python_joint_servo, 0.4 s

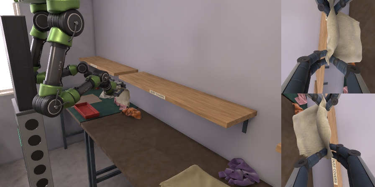R joints -23 -28 134 3 -71 5, 442 -69 1164, 90 34 -26, 28 0 96, 2, tips 0 -9 144, 12 9 145, -12 10 146. L joints -25 -28 134 2 -71 7, 442 62 1165, 90 -35 -26, -27 0 -96, 0, tips 0 7 144, 12 -9 147, -12 -7 146. Torso joints 839. Base. Camera -216 -1269 1607, 52 79 -33, 83 -55 0
right.servo_j([-0.396, -0.496, 2.342, 0.049, -1.232, 0.089])
right.gripper.move(0.002)
right.move_thumb(0.000, -0.009, 0.144)
right.move_index(0.012, 0.009, 0.145)
right.move_middle(-0.012, 0.010, 0.146)
left.servo_j([-0.428, -0.486, 2.336, 0.030, -1.233, 0.118])
left.gripper.move(0.000)
left.move_thumb(0.000, 0.007, 0.144)
left.move_index(0.012, -0.009, 0.147)
left.move_middle(-0.012, -0.007, 0.146)
torso.move(0.839)
base.move(0.000, 0.000, 0.000)

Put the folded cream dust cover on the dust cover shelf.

right.servo_j([-0.359, -0.351, 2.383, 0.052, -1.367, 0.051])
right.gripper.move(0.000)
right.move_thumb(0.000, -0.006, 0.142)
right.move_index(0.012, 0.007, 0.144)
right.move_middle(-0.012, 0.008, 0.144)
left.servo_j([-0.346, -0.355, 2.388, 0.060, -1.367, 0.036])
left.move_thumb(0.000, -0.006, 0.138)
left.move_index(0.012, 0.003, 0.142)
left.move_middle(-0.012, 0.003, 0.142)
